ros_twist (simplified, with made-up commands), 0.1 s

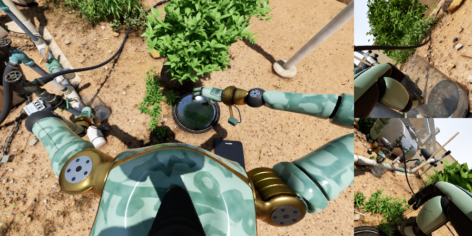R 360 -56 332, 14 31 -94, 38 86 34, 35, tips 13 16 104, 18 63 106, 3 63 105. L 330 531 119, 28 30 -91, -87 -32 -38, 0, tips 13 -30 104, 17 -42 105, 3 -43 105. Camera 109 8 764, 36 4 -93, 11 -99 0

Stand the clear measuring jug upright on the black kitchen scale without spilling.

right_twist: {linear: {x: 0.000, y: -0.001, z: 0.000}, angular: {x: 0.00, y: 0.00, z: 0.00}}
right_gripper: {position: 0.035}
right_thumb: {thumb_x: 0.000, thumb_y: 0.000, thumb_z: 0.000}
right_index: {index_x: 0.000, index_y: 0.000, index_z: 0.000}
right_middle: {middle_x: 0.000, middle_y: 0.000, middle_z: 0.000}
left_twist: {linear: {x: 0.005, y: -0.085, z: 0.050}, angular: {x: 0.00, y: -0.13, z: 0.02}}
left_gripper: {position: 0.000}
left_thumb: {thumb_x: 0.000, thumb_y: 0.000, thumb_z: 0.000}
left_index: {index_x: 0.000, index_y: 0.000, index_z: 0.000}
left_middle: {middle_x: 0.000, middle_y: 0.000, middle_z: 0.000}
